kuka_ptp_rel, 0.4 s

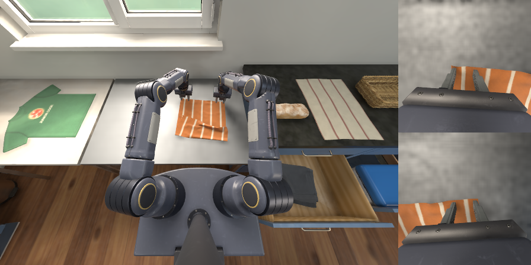R joints -4 72 -3 52 -23 50 22, 673 -149 374, 14 0 -99, -10 -99 -1, 40. L joints -8 80 -3 38 -21 58 12, 697 100 374, 14 0 -99, -10 -99 -2, 40. Torso joints 554. Base. Head 0 62. Camera 40 0 1101, 47 0 -88, 0 -100 0

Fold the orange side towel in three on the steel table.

R: PTP_REL {A1 0.21, A2 0.88, A3 -0.04, A4 -0.60, A5 -0.01, A6 -0.32, A7 -0.07}
L: PTP_REL {A1 0.18, A2 0.98, A3 -0.04, A4 -0.77, A5 0.02, A6 -0.22, A7 -0.07}
